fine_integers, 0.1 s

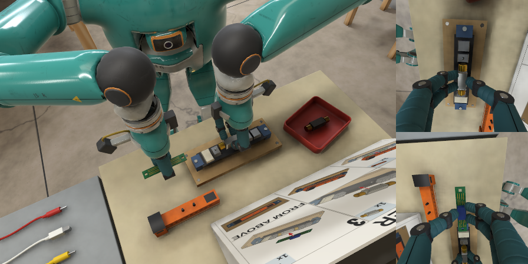R 525 -27 944, 0 0 -100, -95 -30 0, 8, tips 0 -13 145, 12 12 146, -12 12 146. L 479 116 919, -1 -2 -100, 95 30 -2, 10, tips 0 14 145, 12 -13 146, -12 -13 146. Base. Camera 786 51 1423, -55 0 -83, 13 99 -9
52474,-2716,94366,25358,-18533,-13,802,0,-1337,14458,1151,1170,14642,-1151,1181,14631,47921,11643,91926,18595,25299,-326,1015,0,1425,14475,1151,-1309,14630,-1152,-1291,14642,0,0,0

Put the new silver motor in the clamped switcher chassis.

52468,-2710,94371,25359,-18532,-13,0,0,672,13459,1151,-722,13746,-1152,-606,13834,47939,11644,91522,18582,25295,-321,0,0,-509,13512,1152,286,13940,-1151,303,13949,-6,-3,0
